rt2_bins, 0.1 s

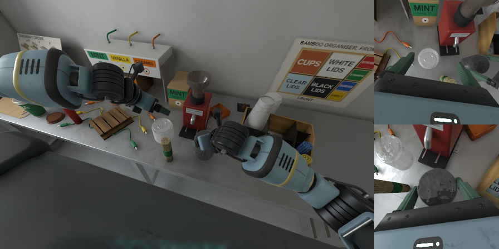R 453 47 130, 46 34 -82, 59 -81 0, 91. L 468 256 241, 57 -17 -80, -28 -96 0, 104. Base. Head 17 49. Camera 122 23 593, 63 19 -75, 29 -96 0

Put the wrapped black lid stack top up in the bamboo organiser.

0 133 113 139 128 128 122 50 126 133 111 127 126 124 0 128 128 128 128 128
